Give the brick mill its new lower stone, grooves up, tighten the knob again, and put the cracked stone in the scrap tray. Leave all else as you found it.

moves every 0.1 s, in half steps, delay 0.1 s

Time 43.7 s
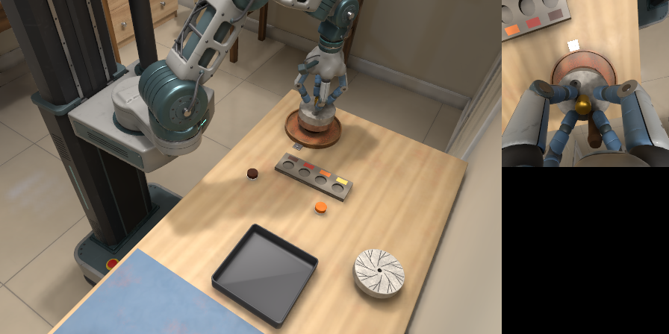C547 R557668471500600500523500597041t500470658i530500657m500530658r470500658e502574436

R503500497500612500500
R503502497500612500500m500498499
R502502496500612500500e500506497
R502500496501588502500
R499500496501544502500m500498499
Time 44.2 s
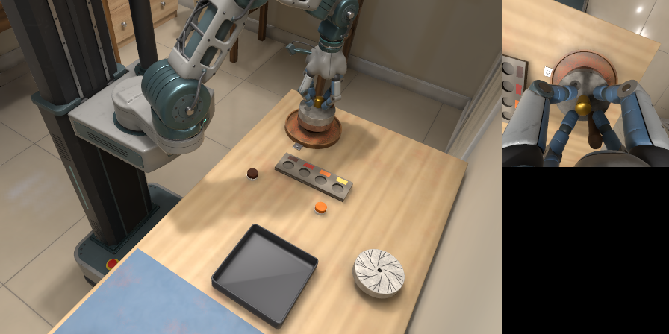C547 R557668472500600500594500534041t500470658i530500657m500530658r470500658e502574436

R500500497500512500500
Rm500498499
hold
Rt500505500i496500501m500494500r505500500
Ri496500500m500495500
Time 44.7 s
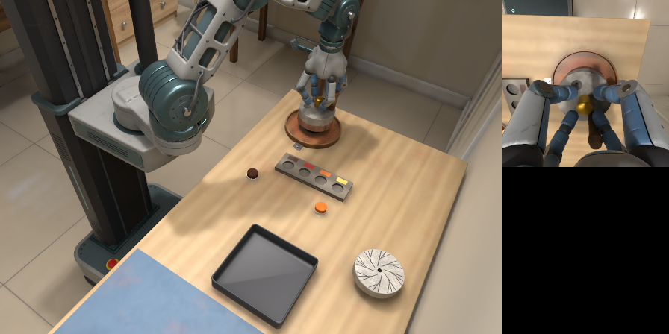C547 R557668471500600500597500524040t500470658i530500657m500530657r470500658e502574436

Rt500505500i495500500m500495500r506500500
Rt500505500i495500500m500494500r506500500
Rt500505500i495500500m500493499r506500500
Rt500505500i495500500m500493499r501500500
Rt500505500i495500500m500493499r500500499
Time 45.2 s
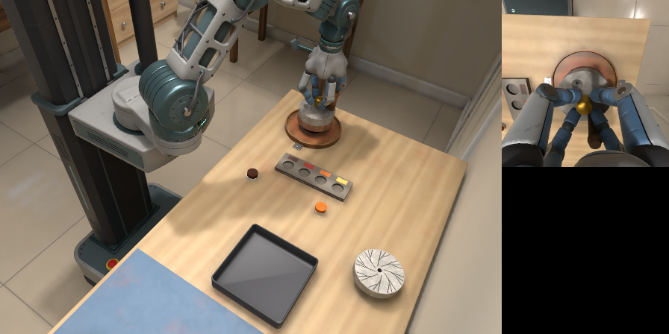C547 R557668471500600500597500524026t500479658i522500658m500524658r477500658e502574436

R499500498t500500499i495500500m500494500
Rt500499499i495500500m500493499
Rt500508497i491500496m500489495r510500496
Rt500522489i472500482m500470481r530500483
Rt500532480i458500465m500455464r545500467
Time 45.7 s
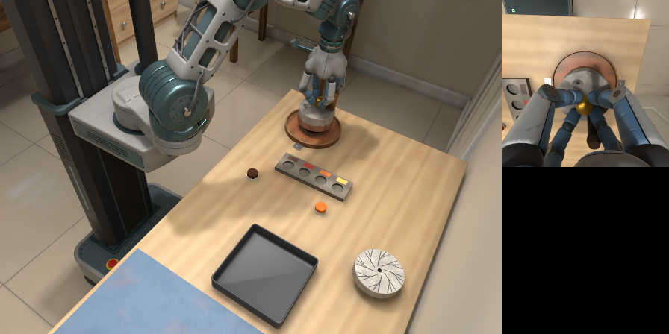C547 R557668471500600500597500524019t500482657i517500657m500520658r478500657e502574436

R499500498500494500500t500534476i454500459m500451457r548500460
R500498497500458500500
R500498497500418500500
R502498499501396502500
R502496499501390502500
